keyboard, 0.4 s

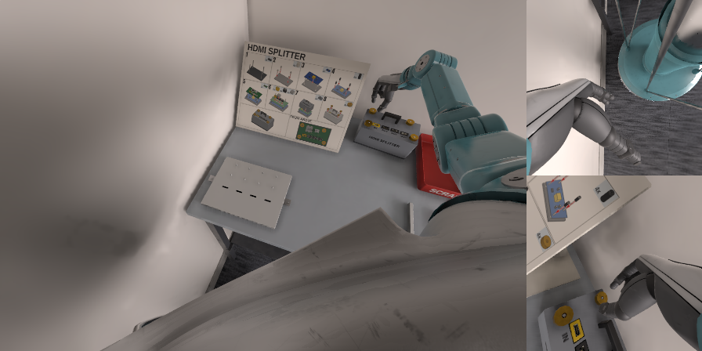R 409 501 627, 1 100 1, -13 0 99, 19, tips 15 23 125, 16 71 126, 6 44 74. L -208 835 -229, 31 70 -64, 28 -71 -65, 96, tips 15 12 123, 21 -106 124, 4 -106 125. Base. Head -26 57. Camera 1479, 0 84 54, 100 0 0

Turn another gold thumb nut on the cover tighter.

R> f5 w1 e7
